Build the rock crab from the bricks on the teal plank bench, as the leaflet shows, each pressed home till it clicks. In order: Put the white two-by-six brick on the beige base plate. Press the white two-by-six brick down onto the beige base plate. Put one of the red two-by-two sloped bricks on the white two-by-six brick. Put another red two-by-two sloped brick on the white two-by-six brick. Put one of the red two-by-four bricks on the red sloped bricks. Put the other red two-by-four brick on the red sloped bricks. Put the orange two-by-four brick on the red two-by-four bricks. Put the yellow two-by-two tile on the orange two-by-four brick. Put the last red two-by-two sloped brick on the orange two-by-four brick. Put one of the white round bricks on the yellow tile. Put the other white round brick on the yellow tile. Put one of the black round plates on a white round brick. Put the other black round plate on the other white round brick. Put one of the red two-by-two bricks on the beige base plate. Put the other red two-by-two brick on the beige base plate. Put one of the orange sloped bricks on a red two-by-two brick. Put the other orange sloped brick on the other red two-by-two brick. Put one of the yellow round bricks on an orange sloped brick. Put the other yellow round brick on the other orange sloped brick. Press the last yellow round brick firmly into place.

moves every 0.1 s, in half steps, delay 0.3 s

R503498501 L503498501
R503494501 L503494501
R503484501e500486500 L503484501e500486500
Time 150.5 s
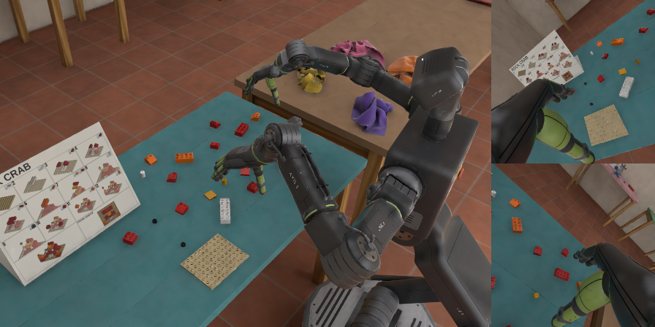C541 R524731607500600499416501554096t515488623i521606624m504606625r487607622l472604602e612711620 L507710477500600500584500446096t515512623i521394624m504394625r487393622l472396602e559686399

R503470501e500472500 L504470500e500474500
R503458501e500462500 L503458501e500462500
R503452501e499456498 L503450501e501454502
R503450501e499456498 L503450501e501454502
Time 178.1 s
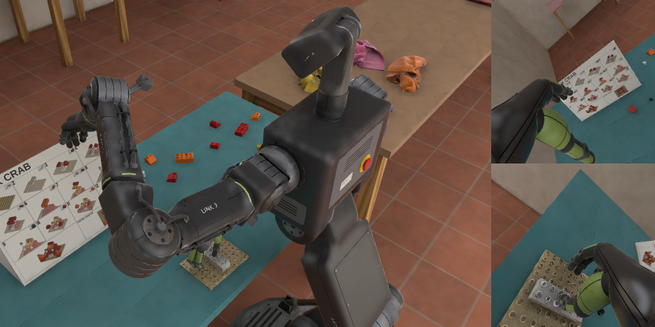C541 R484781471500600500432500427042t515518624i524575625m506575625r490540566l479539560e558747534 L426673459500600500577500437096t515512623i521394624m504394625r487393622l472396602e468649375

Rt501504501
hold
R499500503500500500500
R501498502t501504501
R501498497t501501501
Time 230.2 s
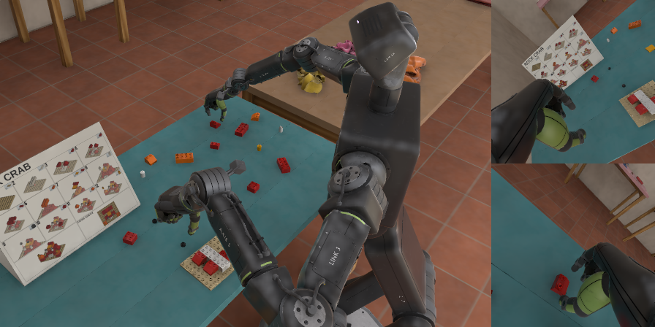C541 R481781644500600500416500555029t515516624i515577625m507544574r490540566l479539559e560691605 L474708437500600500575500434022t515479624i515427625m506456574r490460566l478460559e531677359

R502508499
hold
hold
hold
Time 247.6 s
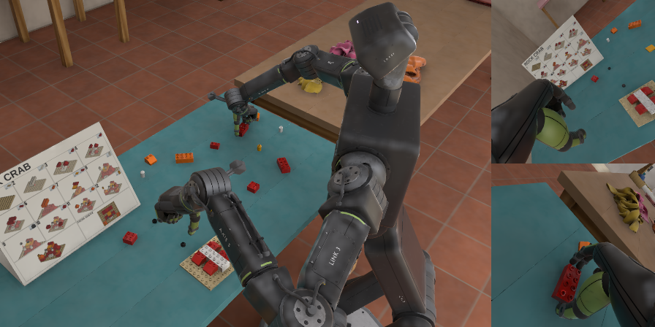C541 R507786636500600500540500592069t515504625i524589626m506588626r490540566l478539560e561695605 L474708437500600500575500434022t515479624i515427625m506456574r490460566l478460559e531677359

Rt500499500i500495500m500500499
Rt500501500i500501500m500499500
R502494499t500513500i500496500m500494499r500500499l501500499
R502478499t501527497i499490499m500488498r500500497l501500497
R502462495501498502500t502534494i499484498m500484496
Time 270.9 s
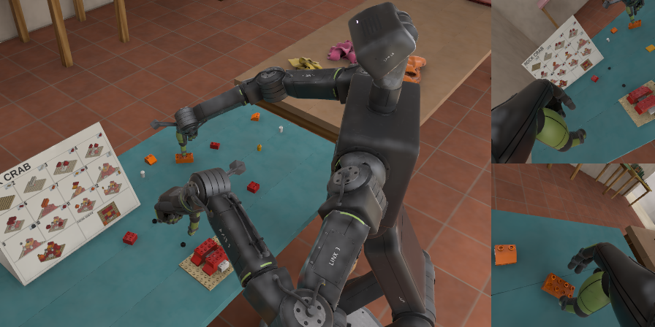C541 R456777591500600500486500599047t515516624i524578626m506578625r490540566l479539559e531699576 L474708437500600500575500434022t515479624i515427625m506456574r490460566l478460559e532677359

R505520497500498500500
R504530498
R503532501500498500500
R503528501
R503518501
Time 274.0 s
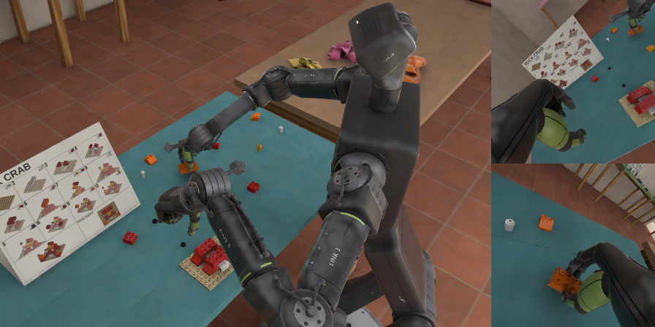C541 R462780569500600501453499588026t515525624i524565625m506566625r490540559l479541554e535700582 L474708437500600500575500434022t515479624i515427625m506456574r490460566l478460559e531677359

R532470391498428501500r499501499l500501499
R531470394498428501500
R531470394500428500500
R532470391499428498500r500502499
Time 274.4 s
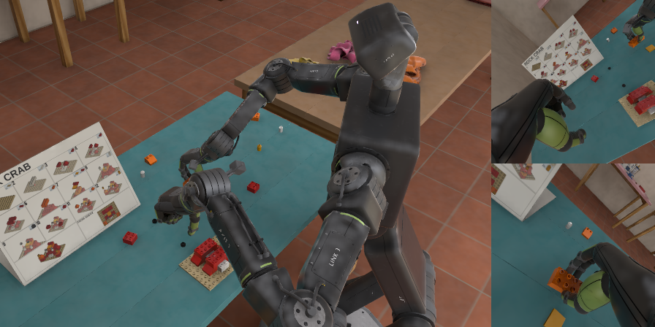C541 R468774544500600502416499554026t515525624i524565625m506566625r490541557l479540552e536696585 L474708437500600500575500434022t515479624i515427625m506456574r490460566l478460559e531677359

R530470392499428498500
R530470392500430500500
R532472389500434500500
R533474390500438500500
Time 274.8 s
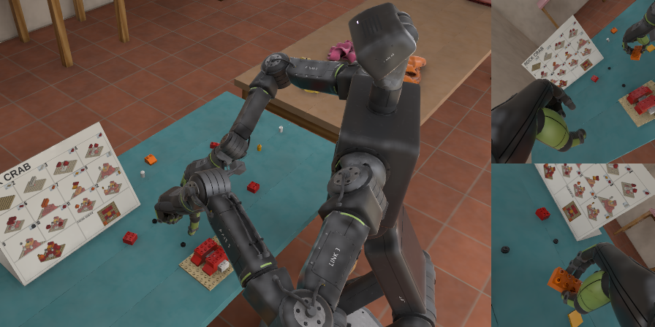C541 R475768520499600501400499501026t515525624i524565625m506566625r490542556l478541551e534691584 L474708437500600500575500434022t515479624i515427625m506456574r490460566l478460559e531678359

R531480394497442499500
R527492400497450499500
R521516424500460500500
R514536452500472500500
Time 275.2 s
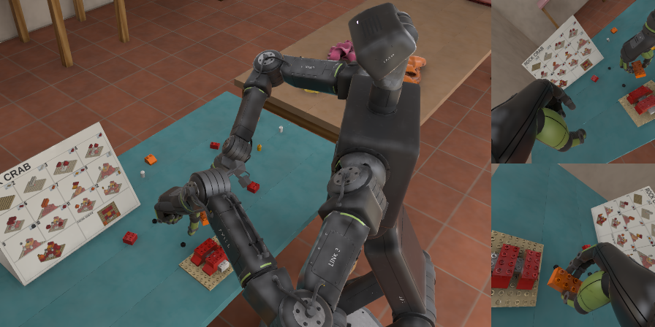C541 R481762496499600501412499452026t515525624i524565625m506566625r490543556l478541551e527685575 L474708437500600500575500434022t515479624i515427625m506456574r490460566l478460559e531678359

R510542479498484501500
R504534495
R502520504
hold
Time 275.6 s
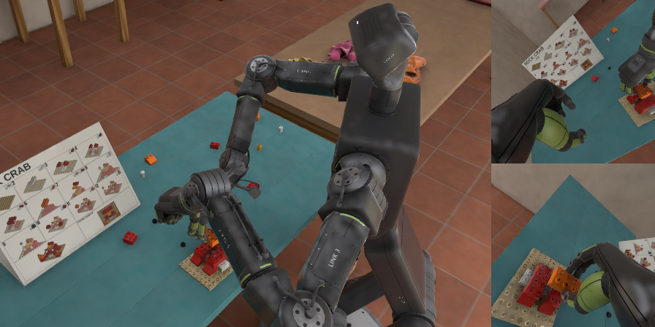C541 R485765479499600501431500427026t515525624i524565625m506566625r490543556l478541551e521684564 L474708437500600500575500434022t515479624i515427625m506456574r490460566l478460559e531678359

hold
hold
R502504504
R502510504501502497500
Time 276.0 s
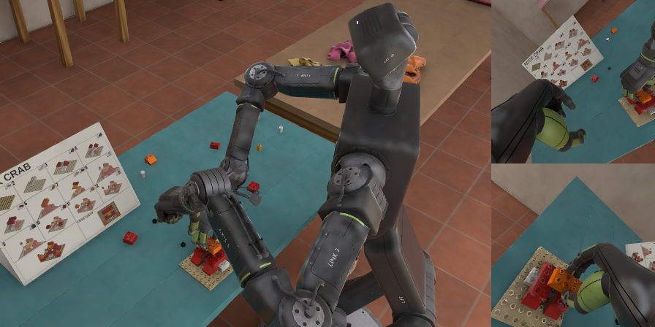C541 R486770478498600500433499426026t515525624i524565625m506566625r490543556l478541551e521688563 L474708437500600500575500434022t515479624i515427625m506456574r490460566l478460559e531678359

R502512504
R501510502
R503508501
R503506501
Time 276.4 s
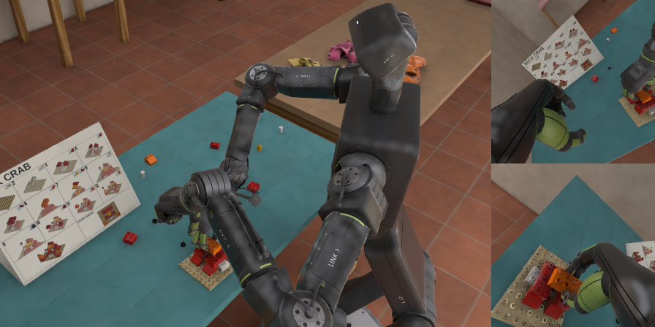C541 R485772478499600501432500426026t515525624i524565625m506566625r490543556l478541551e521689562 L474708437500600500575500434022t515479624i515427625m506456574r490460566l478460559e531678359

hold
hold
hold
R504508503
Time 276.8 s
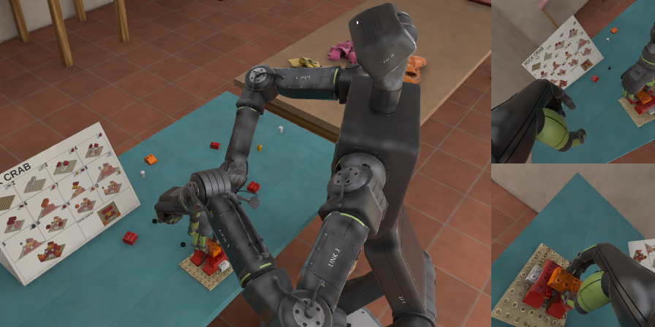C541 R485774478500600501432500426026t514525624i524565625m506566625r490543556l478541551e521690562 L474708437500600500575500434022t515479624i515427625m506456574r490460566l478460559e531678359

R504518503
R505526504
R505530506
R505528506
hold
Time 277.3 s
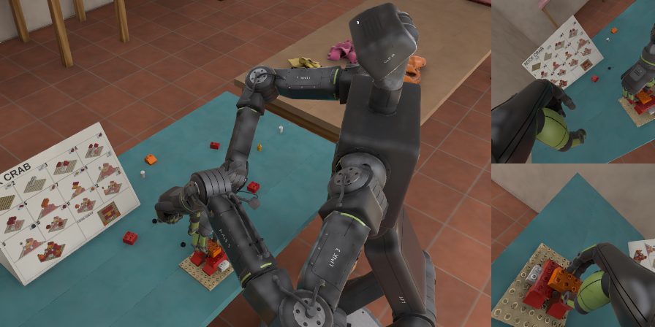C541 R486774478499600500433500426025t514525624i524565625m506565624r490543556l478541551e522691562 L474708437500600500575500434022t515479624i515427625m506456574r490460566l478460559e531678359

hold
hold
R501498502500500500500t502517496i499492498m500493498
R503498501t500501500i500500501m500500501
Rt500498500i500502500m500502500
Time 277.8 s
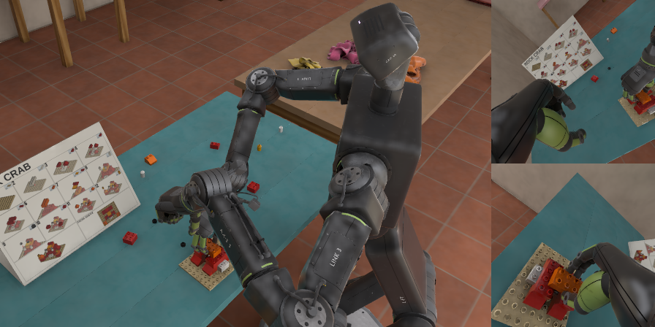C541 R485775478499600500433499426025t514524624i524564624m506565624r490543556l478541551e522692562 L474708437500600500575500434022t515479624i515427625m506456574r490460566l478460559e531678359

Rt500497500i500504500m500504500
Rt500495500i500508500m500507500r500499502l500499502
Rt501496500i500508500m500508500r500496503l500499504
R503496501t501498500m500505501r500499505l500499503
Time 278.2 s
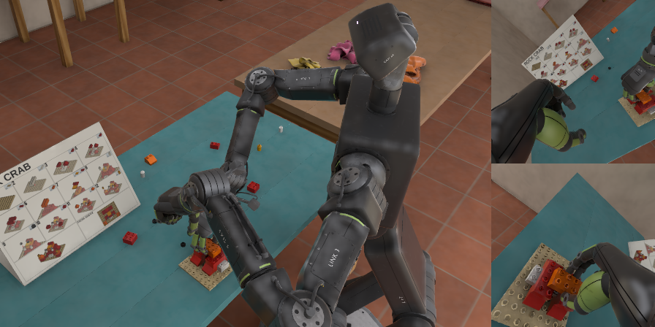C541 R485775478499600500433499426030t514521624i524566625m506566624r490543556l478541551e522692562 L473708437500600500575499434022t515479624i515427625m506456574r490460566l478460559e531678359

Rt501501500i500502500r500499503l501499505 Lt500502501i500497501
Rr500501505 Lt500510502i499488502
Rr500499505l501499504 Lt500522501i500478501
Rl500500502 Lt501528499i501473498
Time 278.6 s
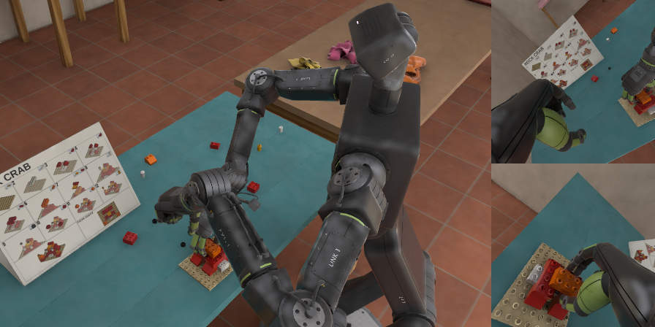C541 R485775478499600500433499426041t515518624i524574625m506574625r490541560l478540555e522692562 L474708437500600500575500434022t515479624i515427625m506456574r490460566l478460559e531678359

Rr500500502 Lt501523497i501480497
Rr500500501l500500501
Rr500500501
hold
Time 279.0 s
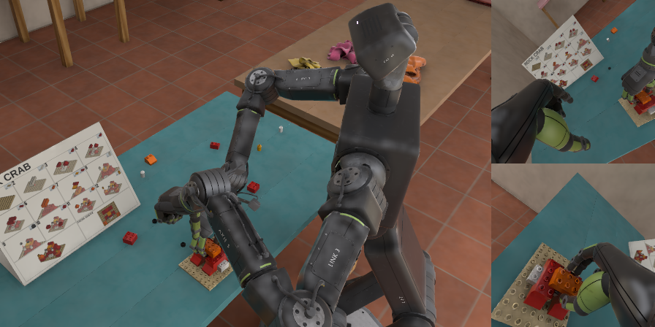C541 R485775478499600500433499426040t515519624i524574625m506574625r490540565l479539559e522692562 L474708437500600500575500434061t515504625i515400626m506456574r490460566l478460559e531678359

hold
R503494501
R503488501
R501480502
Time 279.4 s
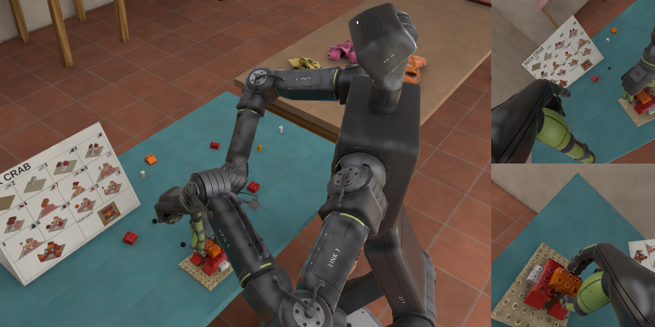C541 R485775478499600500433499426040t515519624i524574625m506574625r490540566l478539560e522692562 L474708437500600500575500434071t515512623i515395624m506456574r490460566l478460559e531678359

R501478502
R503480501
R503484501
hold
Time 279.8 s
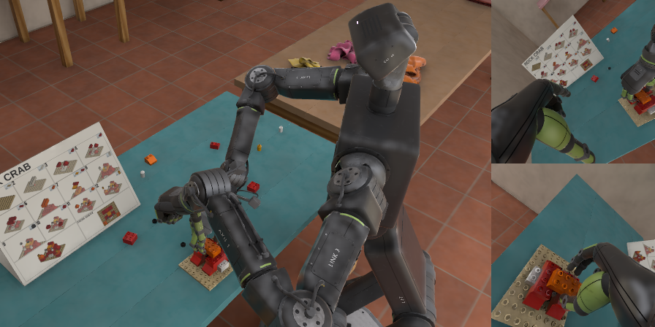C541 R485772478499600500433499426040t515519624i524574625m506574625r490540566l478539560e522691563 L474708437500600500575500434071t515512623i515395624m506456574r490460566l478460559e531678359

hold
hold
Ri500501500
Rt500495501i499507502m500494497
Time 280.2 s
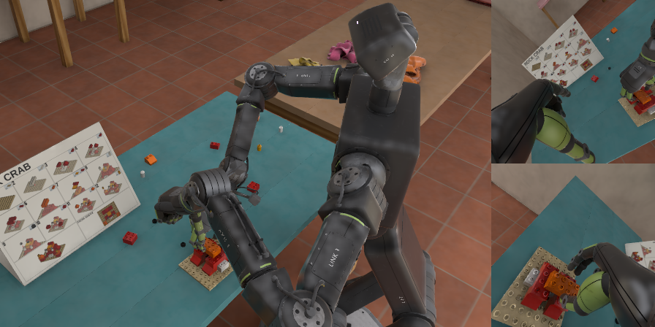C541 R485770478499600500433499426040t515519624i524574625m506574625r490540566l478539560e521688563 L474708437500600500575500434071t515512623i515395624m506456574r490460566l478460559e531678359

Rt500485502i497517502m499482485
Rt500475500i494525499m500472466
Rt500475498i494523497m501476459
Rt500483497i494515497m501489467
Ri497506498m501498486
Rm500499494
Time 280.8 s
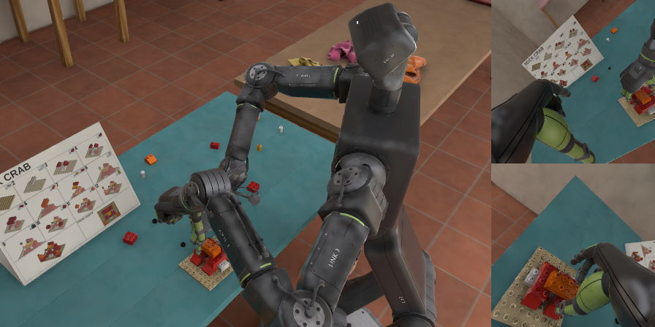C541 R485770478499600500433499426062t515496625i518600626m505546593r490540566l478539560e521688563 L474708437500600500575500434071t515512623i515395624m506456574r490460566l478460559e531678359

Rm500500497
hold
hold
hold
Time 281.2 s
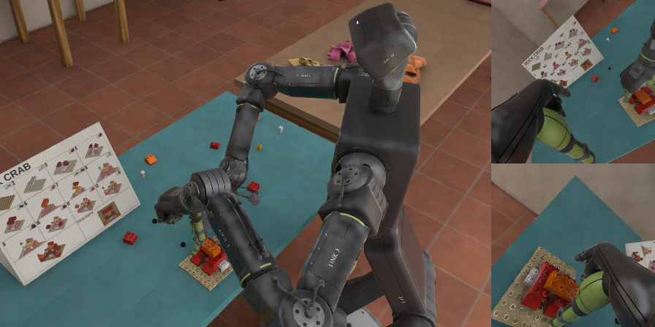C541 R485770478499600500433499426070t515488623i515603625m506543577r490540566l478539560e521688563 L474708437500600500575500434071t515512623i515395624m506456574r490460566l478460559e531678359

hold
R505482504t500505502i499494501
R506468511500502500500t500511502i499488501
R510468537500512500500t500512501
R519476567500526500500t500511500i500495499
R524484594500540500500i500494491
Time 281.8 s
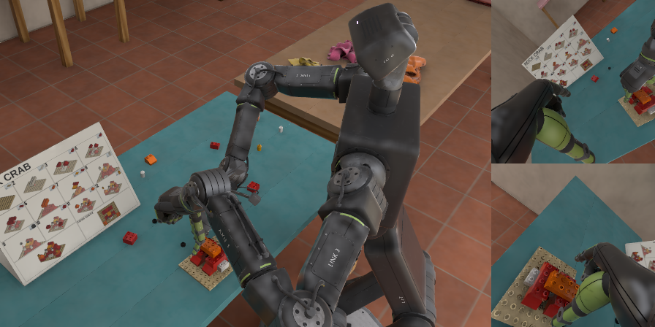C541 R485769478499600500433499426069t515489623i515601625m506544575r490540566l478539560e521687563 L474708437500600500575500434071t515512623i515395624m506456574r490460566l478460559e531678359

R528490611500550500500t500504497i500491486
R529494618500558500500t500507493i501489483
R529498618500564500500t501511484i502492489
R529500618499570498500t501510484i501497495
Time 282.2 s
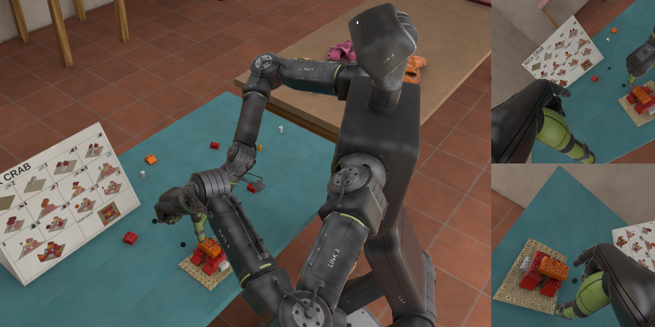C541 R488764491499600500420499440048t515503625i515588625m506544575r490540566l478539560e527687576 L474708437500600500575500434071t515512623i515395624m506456574r490460566l478460559e531678359

R528500619499572498500t500507492i500500499
R528500619502572499500t499506500i501493498m500500498r500500498l500500498
R529500620502572499500t499500500i500498500m500500499r499500500l501500500
R529500620500570500500t500505498i501494498m500500498r500500498l501500499e554494540
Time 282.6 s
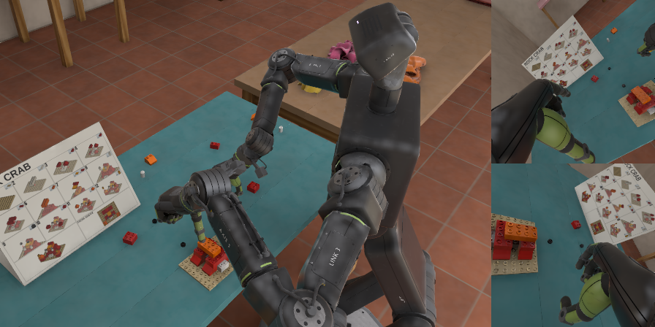C541 R495763520499600500400499490030t516515609i516576608m506544575r490540566l478539560e545692595 L474708437500600500575500434071t515512623i515395624m506456574r490460566l478460559e531678359

R531502621499568498500t501499497i500503501m500500501r500500501l500500501
R530506619501562497500t501500498
R528514614502556499500i499504501
R522524595500546500500
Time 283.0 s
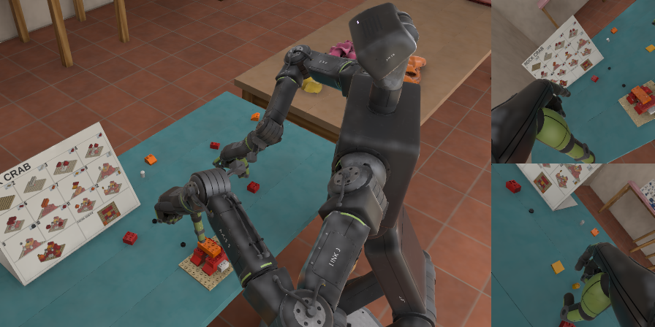C541 R500763543499600500407499537025t515518609i517573607m506544573r490540565l479539559e555692602 L474708437500600500575500434071t515512623i515395624m506456574r490460566l478460559e531678359

R518536570500532500500
R510538537502518499500
R506534511
R502518499
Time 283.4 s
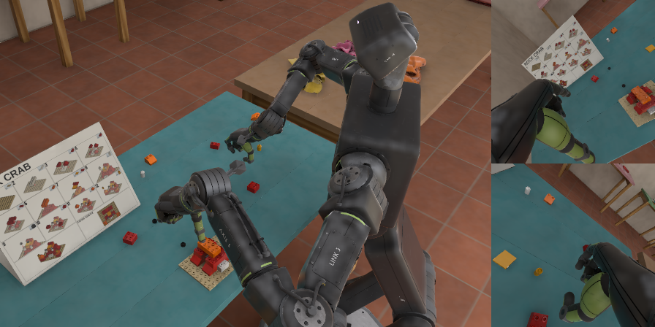C541 R506766567500600499430500572026t516518607i516575607m506544574r490540566l478539560e567692608 L474708437500600500575500434071t515512623i515395624m506456574r490460566l478460559e531678359

hold
R502498499
hold
hold
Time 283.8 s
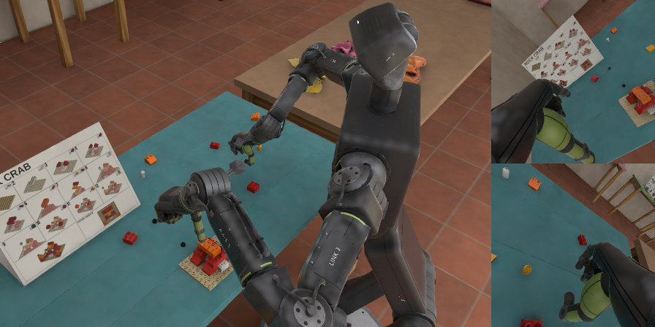C541 R507773572500600500436500577026t516518607i516576607m506544574r490540566l478539560e568694608 L474708437500600500575500434071t515512623i515395624m506456574r490460566l478460559e531678359

B503505500
B509516501
B515530503
B521541504
B524547504
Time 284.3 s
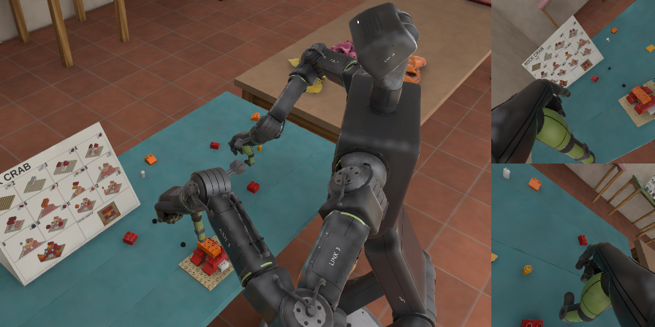C541 R507773572500600500436500577026t516518607i516576607m506544574r490540566l478539560e567694607 L474707437500600499575500434071t515512623i515395624m506456574r490460566l478460559e531678358

B524546503
R502500504 B522541503
B516530503
B509517502
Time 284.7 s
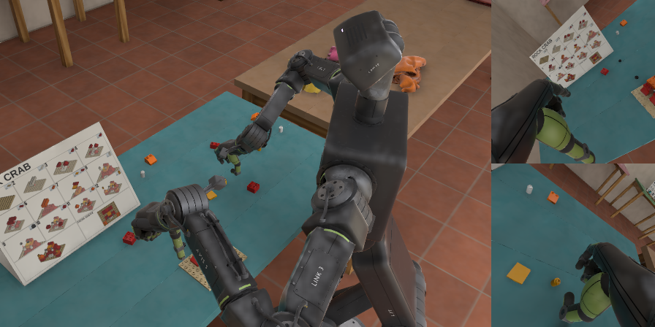C541 R494773557500600500435500576026t516518607i516576607m506544574r490540566l478539560e553694593 L461708422500600500576500435071t515512623i515395624m506456574r490460566l478460559e520677344

hold
hold
hold
hold
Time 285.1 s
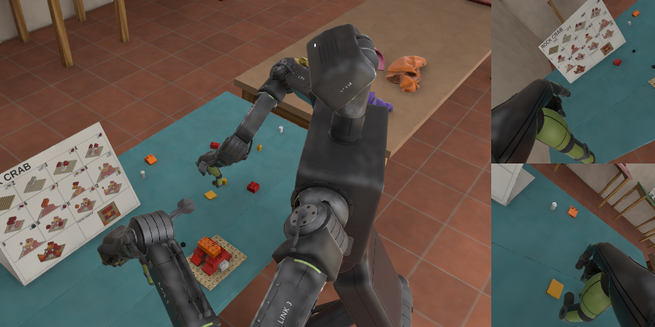C541 R482773544501600501435500576026t516518607i516576607m506544574r490540566l478539560e543694582 L450708409501600500576500435071t515512623i515395624m506456574r490460566l478460559e509678332

R495498494500500500500
hold
hold
hold
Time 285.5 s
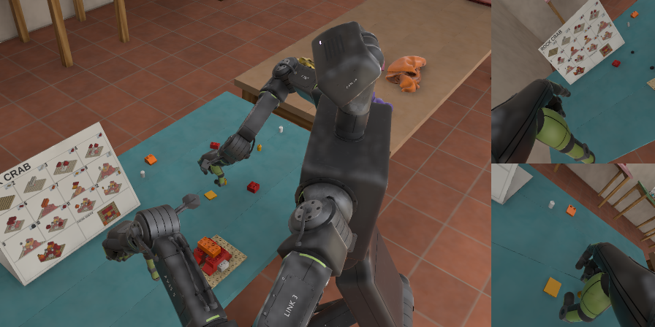C541 R483774545500600500435500576026t516518607i516576607m506544574r490540566l478539560e542694582 L452708410500600499576500435071t515512623i515395624m506456574r490460566l478460559e510678333

hold
hold
hold
R500506500
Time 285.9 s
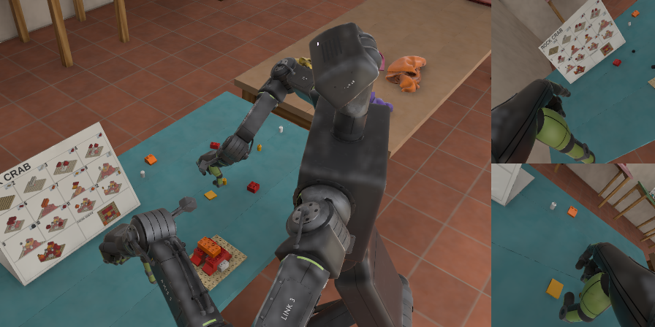C541 R482774545500600500435500576026t516518607i516576607m506544574r490540566l478539560e542694582 L451708410500600500576500435071t515512623i515395624m506456574r490460566l478460559e510678332

R500518500
R500530500
R500538500
R500534500
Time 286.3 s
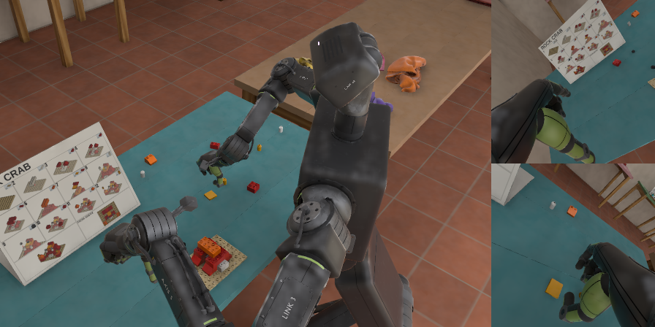C541 R482774545500600500435500576026t516518607i516576607m506544574r490540566l478539560e542695582 L451708410500600500576500435071t515512623i515395624m506456574r490460566l478460559e510678332

R502522499
R503508501
hold
hold
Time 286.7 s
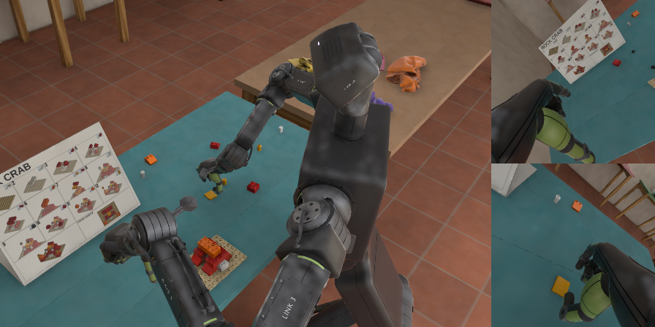C541 R482782545500600500435500576026t516518607i516576607m506544574r490540566l478539560e541698580 L451708410500600500576500435071t515512623i515395624m506456574r490460566l478460559e510678332

hold
hold
R503510501
R505522502500498500500
R507534501
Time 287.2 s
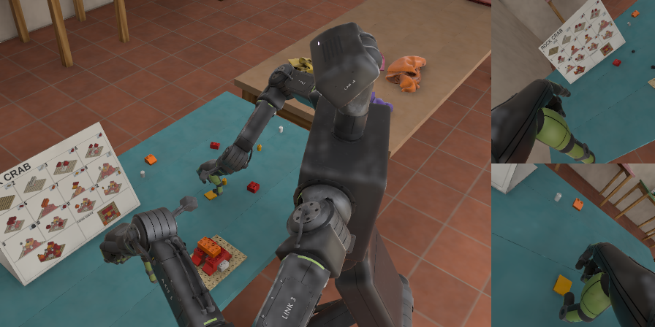C541 R482783545500600500435500576026t516518607i516576607m506544574r490540566l478539560e541699580 L451708410500600500576500435071t515512623i515395624m506456574r490460566l478460559e510678332

R504538500501498502500
R503530501e491510491
R503520501e488500495
R500508500
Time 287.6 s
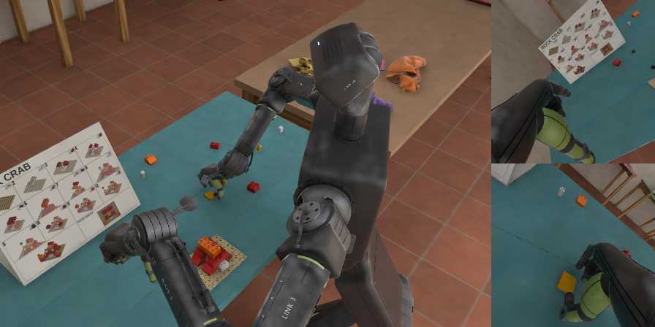C541 R483790545500600500434500575026t516518607i516576607m506544574r490540566l478539560e540702578 L451708410500600500576500435071t515512623i515395624m506456574r490460566l478460559e510678332

hold
hold
hold
hold
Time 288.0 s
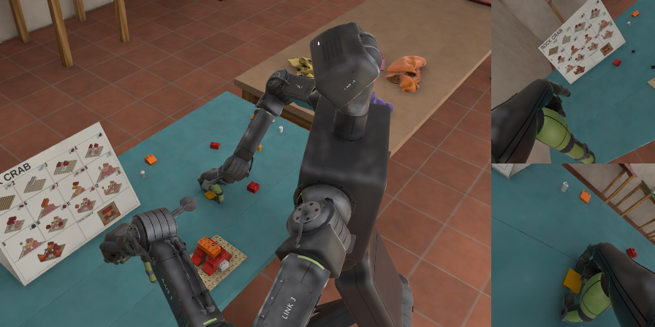C541 R483793545500600500434499575026t516518606i516576607m506544574r490540566l478539560e539702578 L451708410500600500576500435071t515512623i515395624m506456574r490460566l478460559e510678332

R503498501t501504500i501496501
R503496501t501505500
R503496501i501495500
R503496501i500495500
Ri500495500
Ri500495500
Rt500503500i501495500
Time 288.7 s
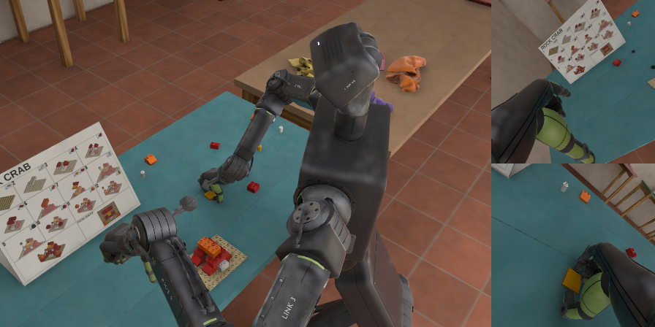C541 R483792545500600500434500575019t517523607i517571608m506544574r490540566l478539560e539702578 L451708410500600500576500435071t515512623i515395624m506456574r490460566l478460559e510678332

Rt500504500i500499500
Rt500503499i501497498m500500499l501500499
Ri500496498m500500497r500500498l501500498
Rt500504498i501494498r500500497l501500497
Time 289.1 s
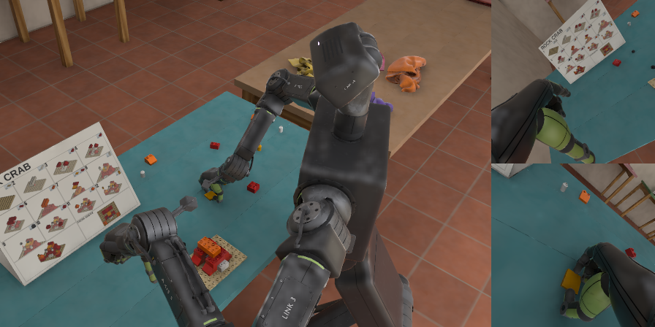C541 R483792545500600500434499575016t517524607i517566608m506544574r490540566l478539560e539702578 L451708410500600500576500435071t515512623i515395624m506456574r490460566l478460559e510678332

Rm500500497
Rt500505498i501493497m500500497r500500497l500500498
Ri501492497m500500497r500501498l500501498
hold
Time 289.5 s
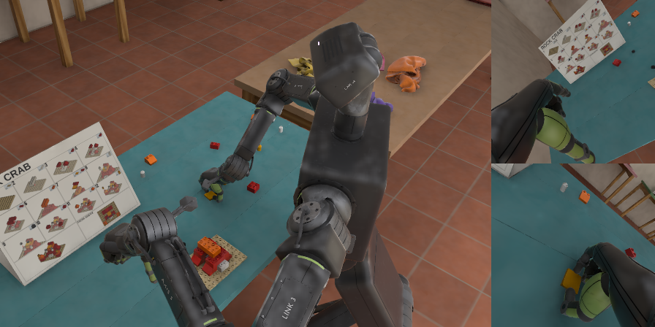C541 R483792545500600500434499575016t517525607i517567608m506544572r490540564l479539557e539702578 L451708410500600500576500435071t515512623i515395624m506456574r490460566l478460559e510678332

Rt500507497i501491496m500500498r500501498l500501498
hold
Rt501508497i502490496m500500498r500501498l500500498
hold
Rt501509496i502489495m500501498r500501498l500501498
hold
Rt500511496i502488495m500501498r500501498
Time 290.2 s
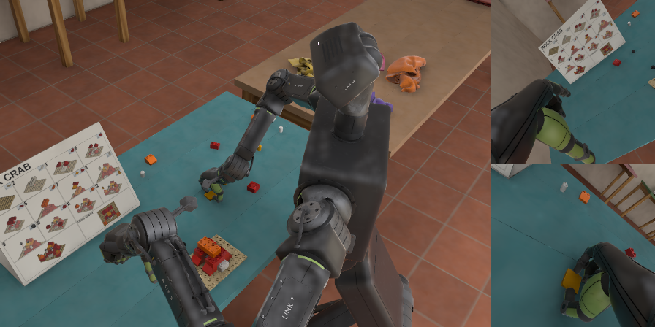C541 R483792545500600500434499575015t517525607i517567608m506544567r490542559l478540553e539702578 L451708410500600500576500435071t515512623i515395624m506456574r490460566l478460559e510678332

hold
hold
Ri502487495m500500498r499500499l500500499
hold
hold
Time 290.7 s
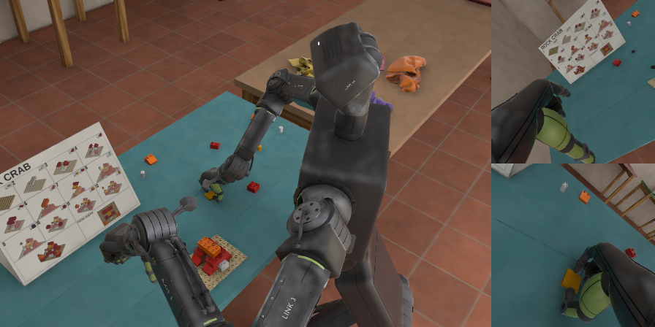C541 R483792545500600500434499575016t518525607i518567608m506545564r490543557l478542552e539702578 L451708410500600500576500435071t515512623i515395624m506456574r490460566l478460559e510678332

hold
R503500501499498498500
hold
R503500501500500500500
hold
